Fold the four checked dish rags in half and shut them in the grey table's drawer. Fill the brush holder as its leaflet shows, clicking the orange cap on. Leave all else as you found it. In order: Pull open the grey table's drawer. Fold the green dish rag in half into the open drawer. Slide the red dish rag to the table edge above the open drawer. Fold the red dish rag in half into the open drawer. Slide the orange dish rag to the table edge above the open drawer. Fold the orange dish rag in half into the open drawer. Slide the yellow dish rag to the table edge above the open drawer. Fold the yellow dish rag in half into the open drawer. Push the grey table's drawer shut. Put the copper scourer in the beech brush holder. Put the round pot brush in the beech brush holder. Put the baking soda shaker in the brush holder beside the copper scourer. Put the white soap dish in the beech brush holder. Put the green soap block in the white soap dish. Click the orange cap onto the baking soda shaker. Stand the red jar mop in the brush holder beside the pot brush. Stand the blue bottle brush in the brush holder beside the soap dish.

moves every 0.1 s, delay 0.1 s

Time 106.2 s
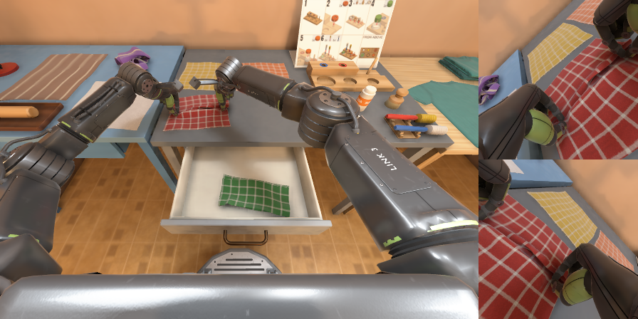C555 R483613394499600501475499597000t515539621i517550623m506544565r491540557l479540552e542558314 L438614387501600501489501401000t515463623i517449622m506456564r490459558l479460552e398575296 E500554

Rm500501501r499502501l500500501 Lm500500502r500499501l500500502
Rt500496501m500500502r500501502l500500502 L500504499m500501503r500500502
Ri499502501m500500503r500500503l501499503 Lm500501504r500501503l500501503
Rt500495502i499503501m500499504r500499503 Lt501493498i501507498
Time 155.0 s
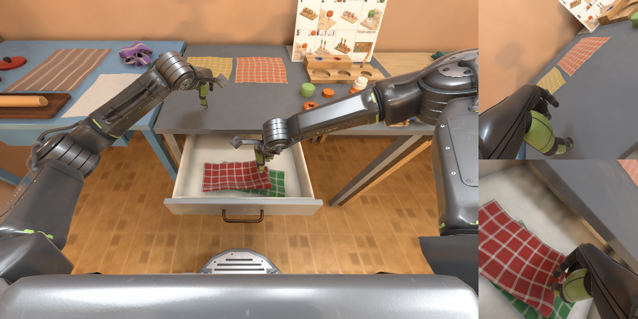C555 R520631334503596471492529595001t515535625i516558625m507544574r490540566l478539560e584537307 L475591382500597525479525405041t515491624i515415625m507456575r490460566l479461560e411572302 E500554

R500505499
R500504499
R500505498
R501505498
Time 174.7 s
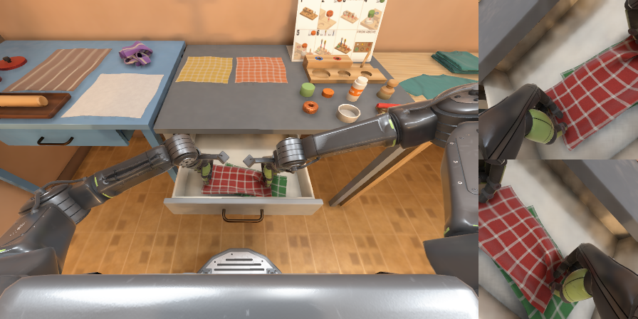C555 R526637324500596471486529595001t515535625i516558625m507544574r490540566l478539560e595546303 L473638327500596470484471406001t515465624i516441626m507456575r490460566l479461559e400593283 E500554

R501499495 L500499494
R500499495 L500499494
R500499495 L500499494
R500499495 L500499494
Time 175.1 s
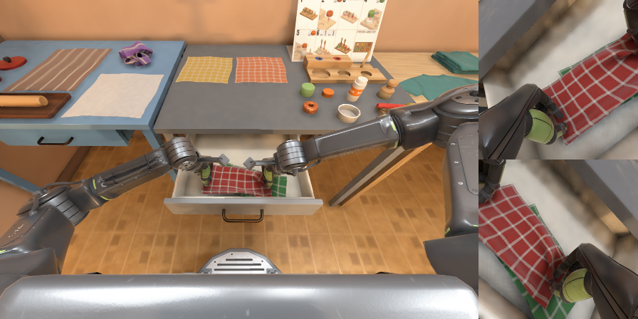C555 R526637322500596471486529595001t515535625i516558625m507544574r490540566l478539560e596546302 L473638324500596470484471406001t515465624i516441626m507456575r490460566l479461559e400593282 E500554

R500499495 L500499493
R500499495 L500499493
R500499494 L500499493
R500499494 L500499494
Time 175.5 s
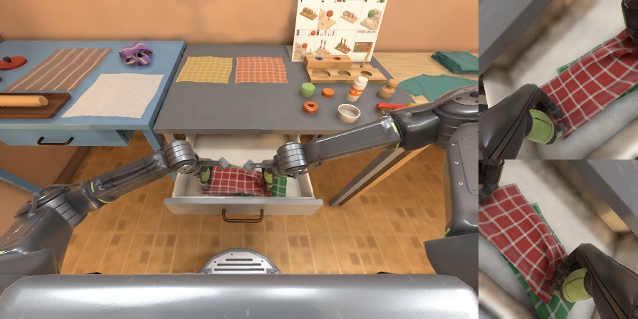C555 R526637320500596471486529595001t515535625i516558625m507544574r490540566l478539560e596547302 L473638322500596470484471406001t515465624i516441626m507456575r490460566l479461559e399593281 E500554

R500499495 L500499494
R500499495 L501499493
R500499496 L501499494
L500499497
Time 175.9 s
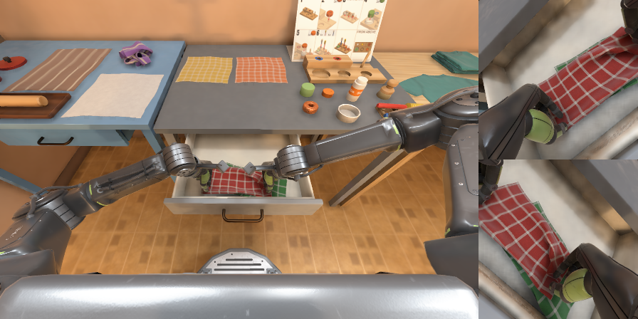C555 R526637318500596471486529595001t515535625i516558625m507544574r490540566l478539560e596547302 L473638319500596470484471406001t515465624i516441626m507456575r490460566l479461559e398594280 E500554

hold
R500499499
hold
R500498499 L500497499
R500495499 L500495499
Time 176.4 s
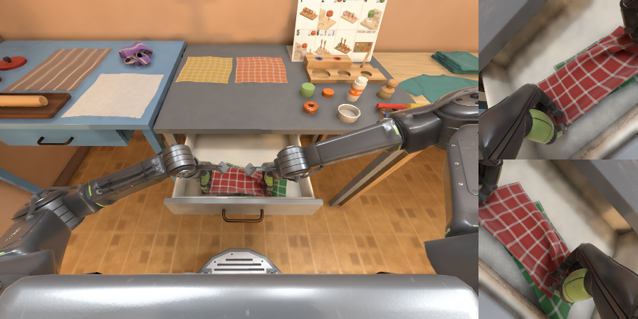C555 R526637317500596471486529595001t515535625i516558625m507544574r490540566l478539560e597547302 L473638319500595470484471406001t515465624i516441626m507456575r490460566l479461559e398594280 E500554

R500492499 L500493500
R500492499 L500492500
R500493500 L501492499
R500492500 L500492499
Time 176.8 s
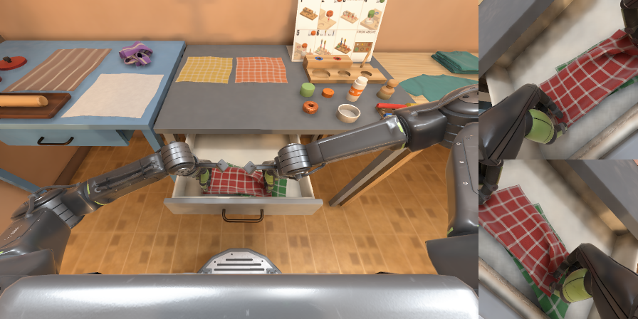C555 R526635317500596471486529595001t515535625i516558625m507544574r490540566l478539560e597546302 L473636319500596470484471406001t515465624i516441626m507456575r490460566l479461559e398593281 E500554

R500489501 L500489500
R500485503501500500500e500488499 L500484502501500500500
R501479506e503485497 L500477505502500500500
R501472510502500501500e504481496 L500471509502500500500e501486513
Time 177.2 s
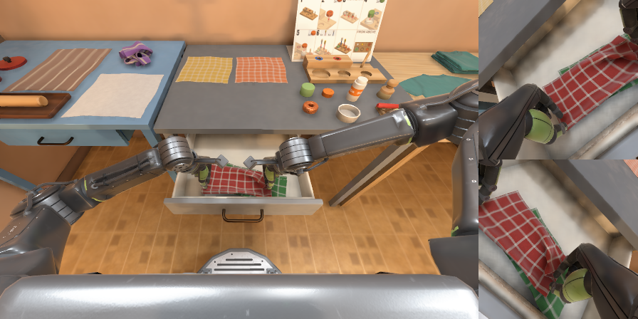C555 R526630319500596471486528595001t515535625i516558625m507544574r490540566l478539560e597542301 L473630320500596471484472405001t515465624i516441626m507456575r490460566l479461559e398592282 E500554

R501468514503500501500 L499467513502500500500
R501467517503500500500 L499465516503500500500
R503466521504500500500 L498465520505500500500
R504466524506500500500 L498466523507500500500
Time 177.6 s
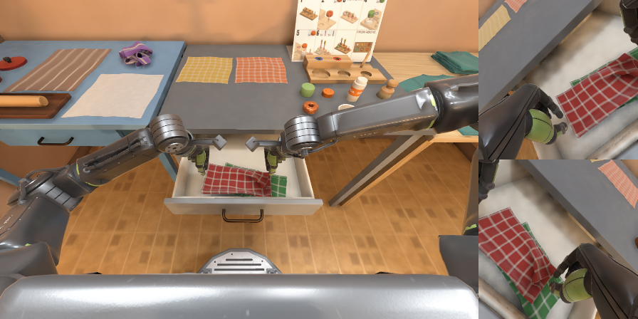C555 R526617325499597475486524596001t515535625i516558625m507544574r490540566l478539560e599534299 L473617326500597475484476404001t515465624i516441626m507456575r490460566l479461559e399586288 E500554

R506467527508500500500 L498467526508500500500
R509469530508500500500 L498469529508500500500
R510473532508500500500 L498472532508500500500
R511476534508500500500 L497475534508500500500
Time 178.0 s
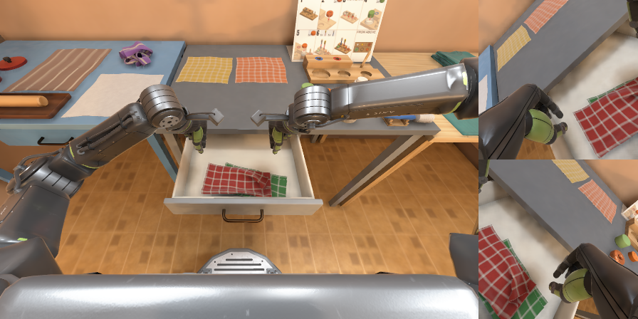C555 R530603338499599486486514598001t515535625i516558625m507544574r490540566l478539560e602528295 L472603339500599486484487402001t515465624i516441626m507456575r490460566l479461559e401580293 E500554

R512481534509500500500e502494496 L497480534509500500500
R513485533510500500500 L499486533509500500500
R514489533510499500500 L500489533510501500500
R515491534510498500500 L501490534511502500500
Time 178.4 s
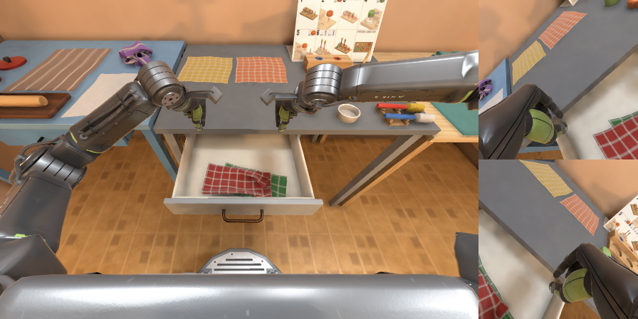C555 R535596353500600499486501599001t515535625i516558625m507544574r490540566l478539560e603526293 L471596354500600498483499401001t515465624i516441626m507456575r490460566l479461559e403576297 E500554

R517492535510498500500 L503492535511502500500
R518493535511499500500 L504493535511501500500e509496507
R519494534510499500500 L505494534510501500500
R518495531509499500500 L505495531509501500500
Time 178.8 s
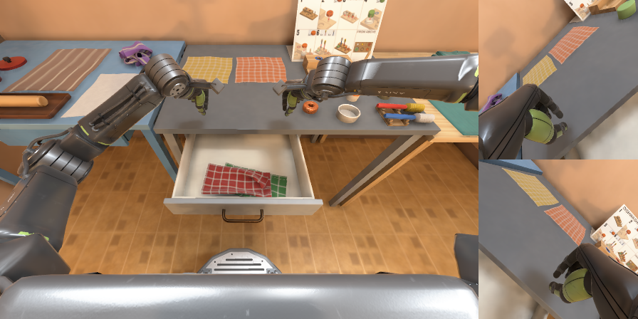C555 R542593369500599514483487598001t515535625i516558625m507544574r490540566l478539560e605528292 L472593370500599514481513403001t515465624i516441626m507456575r490460566l479461559e407574300 E500554

R516497527508499500500 L505497527508501500500
R512498521507499500500 L504498521507501500500
R508498514505499500500 L502499514505501500500
R503499505
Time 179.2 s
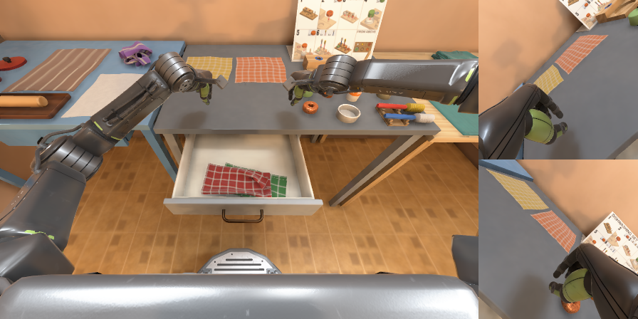C555 R549592381500597524481477595001t515535625i516558625m507544574r490540566l478539560e606531292 L474592382500597524479523405001t515465624i516441626m507456575r490460566l479461559e411574302 E500554

hold
hold
hold
R496499493499501500500t500488500i499512500
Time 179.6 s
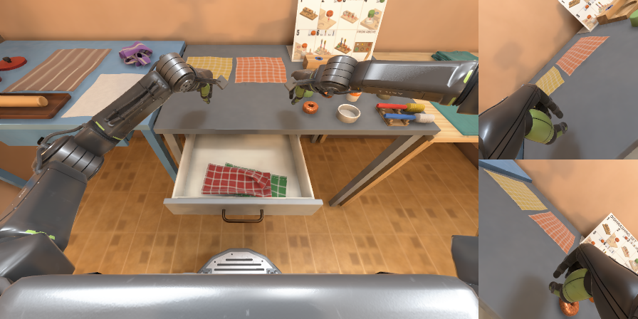C555 R549592381500597525481476595001t515535625i516558625m507544574r490540566l478539560e606532292 L475592382500597525479524405001t515465624i516441626m507456575r490460566l479461559e411574302 E500554

R493499486497501500500t500487500i499513500
R489499479495501500500
R486501474494501500500e497492500
R485504471494501500500
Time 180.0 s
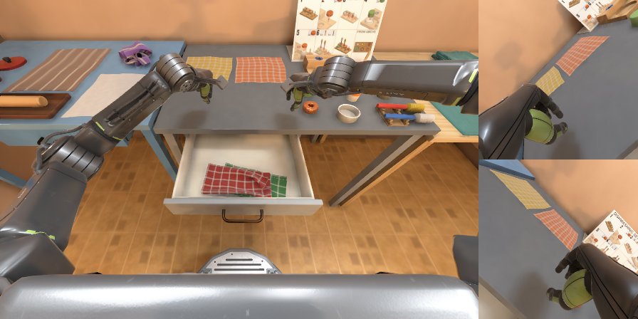C555 R546592375500598520483481597019t515523625i515570625m507544574r490540566l478539560e606531292 L475592382500597525479524405001t515465624i516441626m507456575r490460566l479461559e411574302 E500554

R484506469493502500500
R485507469492502500500
R485508470492501499500
R487510471492501499500
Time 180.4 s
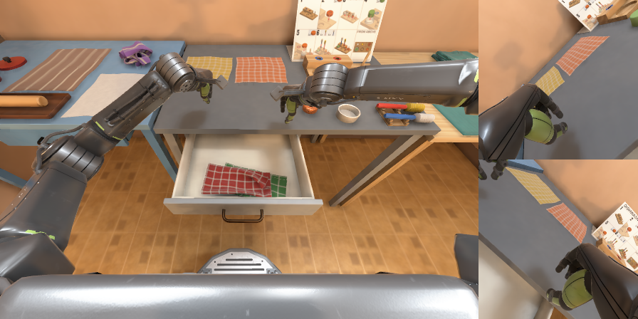C555 R539596362500600509485491598020t515522625i515571625m507544574r490540566l478539560e605529292 L475592382500597525479524405001t515465624i516441626m507456575r490460566l479461559e411574302 E500554

R488511472492502500500
R490512474493502500500
R491514475494501500500
R491518475495501499500e494503506
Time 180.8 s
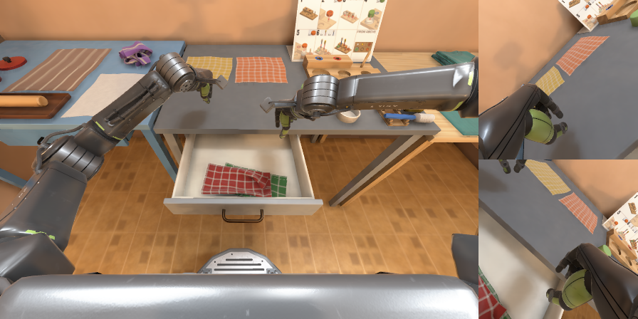C555 R535601350500600499487501599020t515522625i515571625m507544574r490540566l478539560e604529293 L475592382500597525479524405001t515465624i516441626m507456575r490460566l479461559e411574302 E500554

R491522476495502499500e491504508
R492525478495502499500
R493528478495501500500
R495526481496501500500
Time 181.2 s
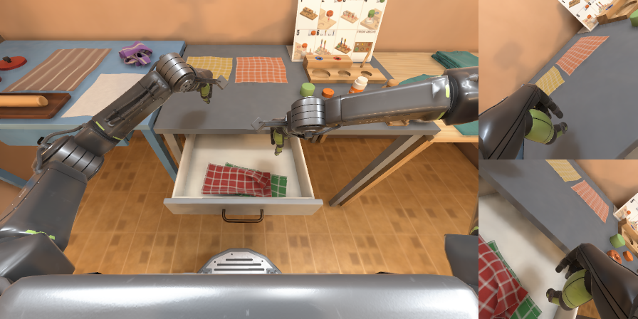C555 R531611340501600491490509599020t515522625i515571625m507544574r490540566l478539560e601531296 L475592382500597525479524405001t515465624i516441626m507456575r490460566l479461559e411574302 E500554

R496525483496501499500
R497521486496501499500
R498516490
R499508495499500500500
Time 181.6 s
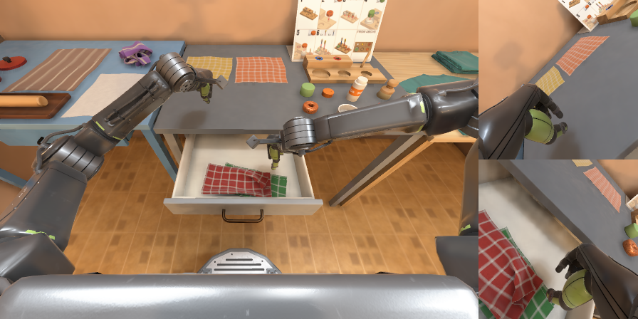C555 R529621334502599486491514599020t515522625i515571625m507544574r490540566l478539560e599537299 L475592382500597525479524405001t515465624i516441626m507456575r490460566l479461559e411574302 E500554

R499502497
R500499499
hold
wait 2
R498500498499500500500t501514500i501489500
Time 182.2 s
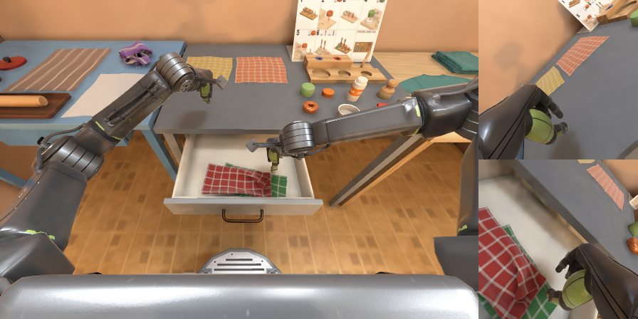C555 R529623333502599485491515598020t515522625i515571625m507544574r490540566l478539560e598539300 L475592382500597525479524405001t515465624i516441626m507456575r490460566l479461559e411574302 E500554

R496501495498500500500i501488500
R494502492497500500500t500509500i501488500
R493503491496500500500t500508498i501492498m500500499r500500499
R492503490496500500500t499502500i500497500m499500500r499500500
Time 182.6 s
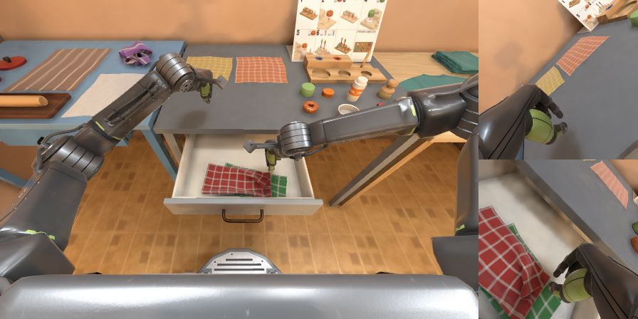C555 R527624331502598482491518598001t515535625i516558626m507544574r490540566l478539560e597539301 L475592382500597525479524405001t515465624i516441626m507456575r490460566l479461559e411574302 E500554

R491504489495500499500t500510497i501491497m500500499r500500499l500500499
R491504488495500499500t500499500i500502500m500500501r500500501l501500500
R491504489495500500500i500503501
R491504489495500500500
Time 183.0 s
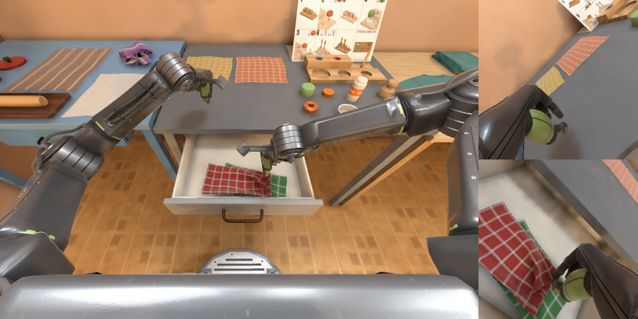C555 R524626326503597475491525596000t515539623i517555624m506544574r490540566l479539559e594540303 L475592382500597525479524405001t515465624i516441626m507456575r490460566l479461559e412574302 E500554

R491504489495501499500
R491504488495500499500
R491504489495500500500
R492504489495500500500
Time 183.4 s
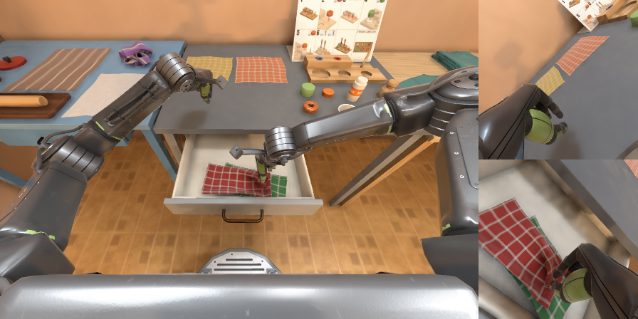C555 R520628322503594467492533594000t515537624i516557626m506544575r490540566l479539560e590541305 L475592382500597525479524405001t515465624i516441626m507456575r490460566l479461559e412574302 E500554

R493503490496500500500
R494502492497500500500
R495502495498500500500
R498501497
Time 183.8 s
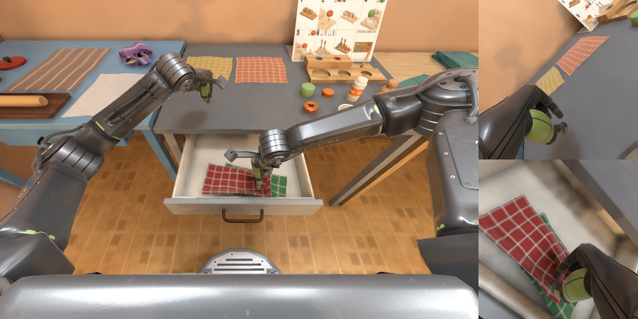C555 R517630318503592462492538592000t515537624i516557626m506544575r490540566l479539560e587543306 L475592382500597525479524405001t515465624i516441626m507456575r490460566l479461559e412574302 E500554

hold
hold
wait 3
R500501499e497498501
R500504499
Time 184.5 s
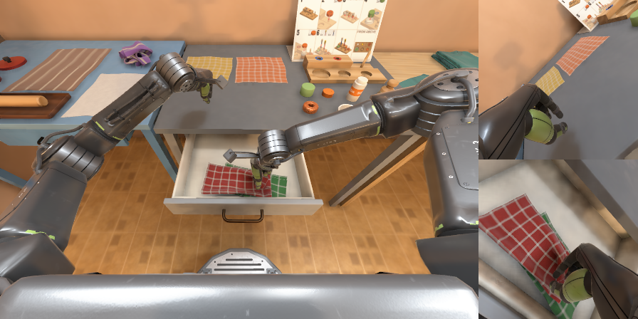C555 R516630318503592462492539592000t515537624i516557626m506544575r490540566l479539560e586543307 L475592382500597525479524405001t515465624i516441626m507456575r490460566l479461559e412574302 E500554

R500505499
R500505499
R500505499
R500505499
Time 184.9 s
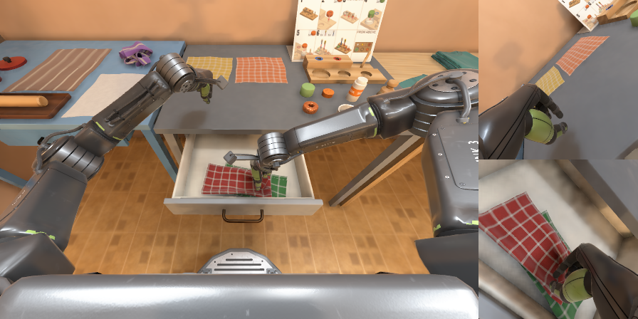C555 R516633317503592461492539592000t515537624i516557626m506544575r490540566l479539560e586544307 L475592382500597525479524405001t515465624i516441626m507456575r490460566l479461559e412574302 E500554

R500505499
R500504499499500499500
R500505499
R501504499500500500500
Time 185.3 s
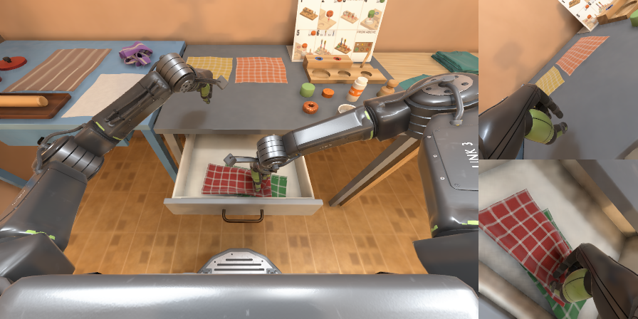C555 R516635317504592461492539592000t515537624i516557626m506544575r490540566l479539560e585545307 L475592382500597525479524405001t515465624i516441626m507456575r490460566l479461559e412574302 E500554

R502504500
R502502502
R503501503
R503499504
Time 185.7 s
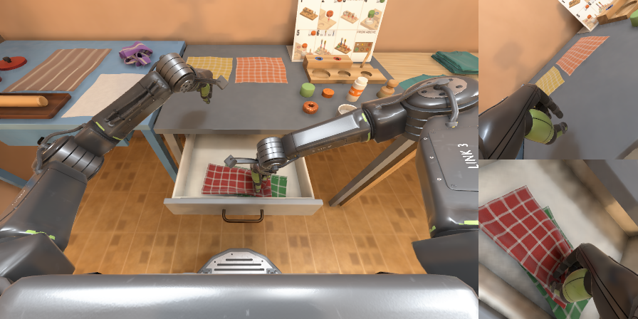C555 R517637318504592461492539592000t515537624i516557626m506544575r490540566l479539560e585547308 L475592382500597525479524405001t515465624i516441626m507456575r490460566l479461559e412574302 E500554

R503499504
R503499504
R504499504
R504499504
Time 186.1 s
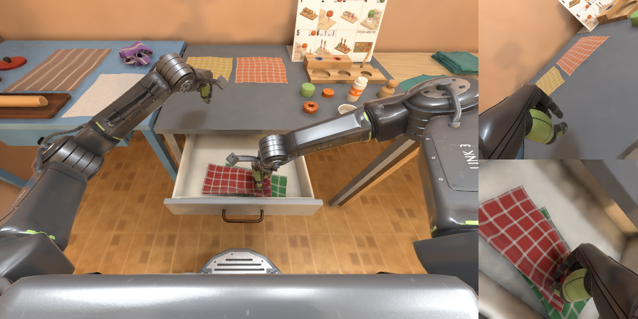C555 R518637320504592461492539592000t515537624i516557626m506544575r490540566l479539560e586547307 L475592382500597525479524405001t515465624i516441626m507456575r490460566l479461559e412574302 E500554

R503499504
R503499504
R504499505
R504499505
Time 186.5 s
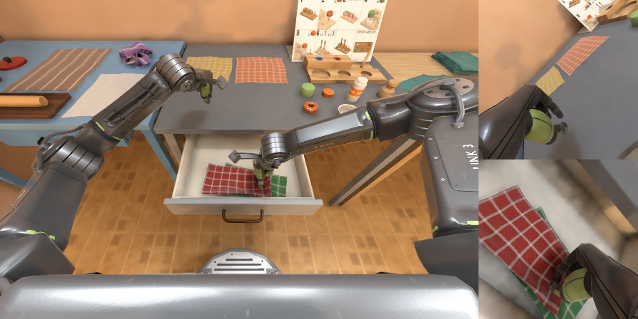C555 R519637322504592461492539592000t515537624i516557626m506544575r490540566l479539560e587546307 L475592382500597525479524405001t515465624i516441626m507456575r490460566l479461559e412574302 E500554

R503499504
R502499502
hold
hold
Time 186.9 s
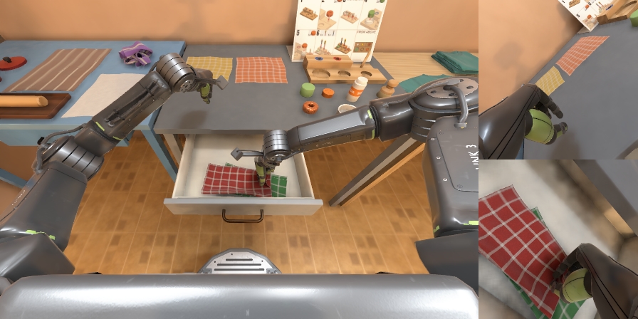C555 R521637324504592461492539592000t515537624i516557626m506544575r490540566l479539560e588546306 L475592382500597525479524405001t515465624i516441626m507456575r490460566l479461559e412574302 E500554

hold
R502499501
R503499504
R504499505
R504499504
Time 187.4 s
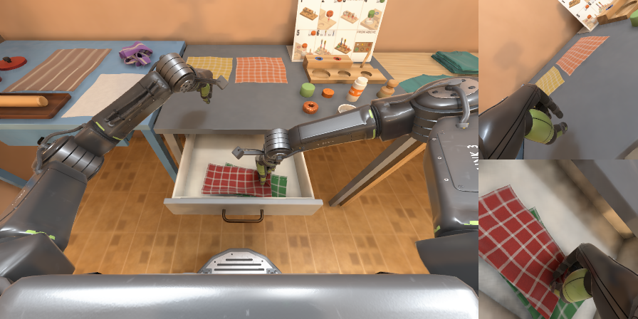C555 R522637325504592461492539592000t515537624i516557626m506544575r490540566l479539560e588546306 L475592382500597525479524405001t515465624i516441626m507456575r490460566l479461559e412574302 E500554

R504499504
R504498504
R502496502
R501494501
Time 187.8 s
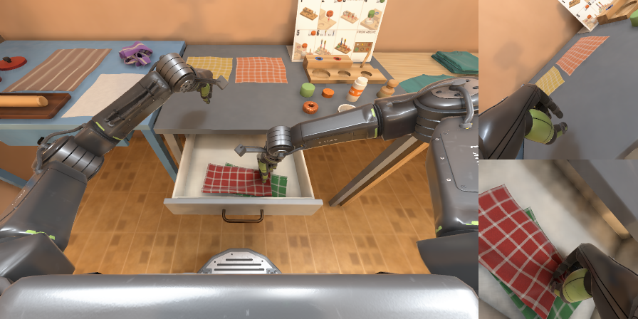C555 R523637327504592461492539592000t515537624i516557626m506544575r490540566l479539560e589546306 L475592382500597525479524405001t515465624i516441626m507456575r490460566l479461559e412574302 E500554

R500493499
R500493499
R500492499
R500492499
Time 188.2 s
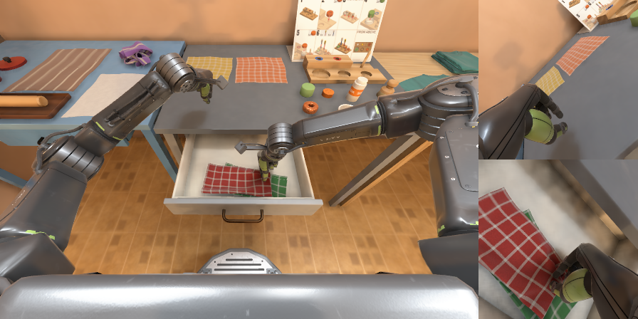C555 R523634327504592461492539592000t515537624i516557626m506544575r490540566l479539560e590545305 L475592382500597525479524405001t515465624i516441626m507456575r490460566l479461559e412574302 E500554

R500493499
R500492500501500500500
R501487501502500500500
R503481503504499501500
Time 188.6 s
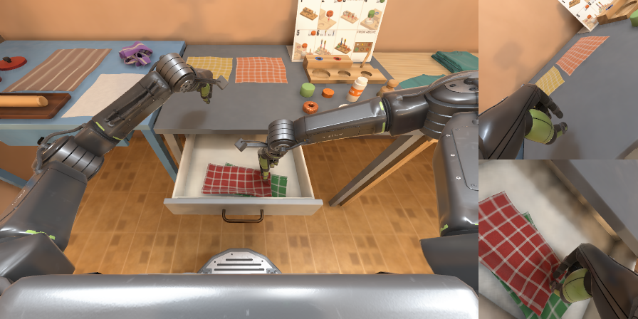C555 R523631327504592462492538592000t515537624i516557626m506544575r490540566l479539560e590543305 L475592382500597525479524405001t515465624i516441626m507456575r490460566l479461559e412574302 E500554

R505474507505499501500
R506470510506499501500
R508466513508499501500
R509465517509498501500e512479489
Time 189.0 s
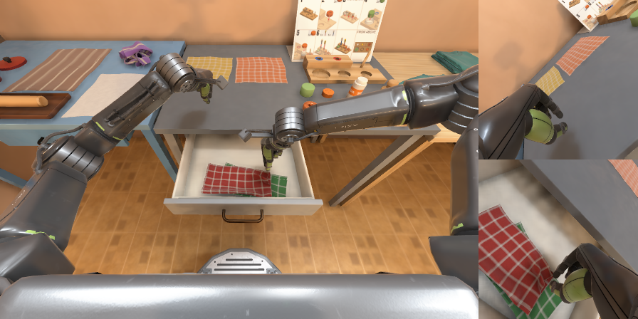C555 R526620331503595470490531595000t515537624i516557626m506544575r490540566l479539560e594537302 L475592382500597525479524405001t515465624i516441626m507456575r490460566l479461559e411574302 E500554

R510466520509498501500
R511467523509499501500
R512469527509500501500
R513472530509499501500
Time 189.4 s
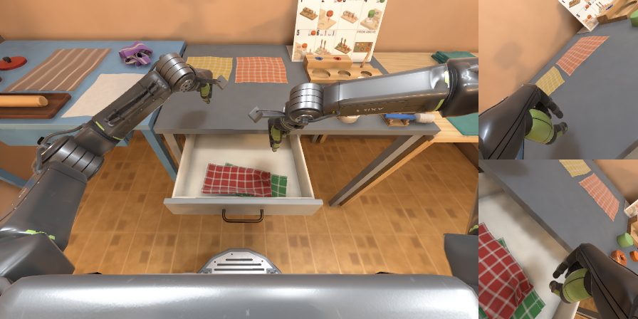C555 R530606341502599483488517598000t515537624i516557626m506544575r490540566l479539560e599530297 L475592382500597525479524405001t515465624i516441626m507456575r490460566l479461559e411574302 E500554

R514476531509499501500
R514480532510499501500
R515485532511499502500
R516488532511498502500
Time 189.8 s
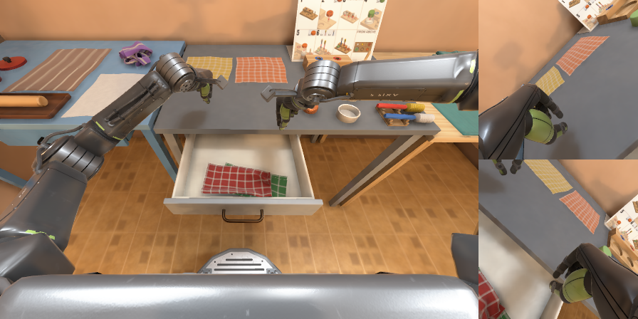C555 R536596356500600497486503599000t515537624i516557626m506544575r490540566l479539560e603528294 L475592382500597525479524405001t515465624i516441626m507456575r490460566l479461559e411574302 E500554

R518491533511498502500
R519492534512498502500
R518493532511498502500e504505498
R516495530510498502500
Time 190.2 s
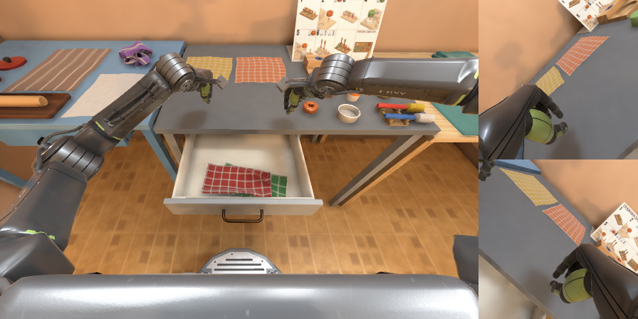C555 R544593371498599513484487598000t515537624i516557626m506544575r490540566l479539560e606531292 L475592382500597525479524405001t515465624i516441626m507456575r490460566l479461559e411574302 E500554

R513497524508499501500
R510498517506500501500
R505498509
R502499502
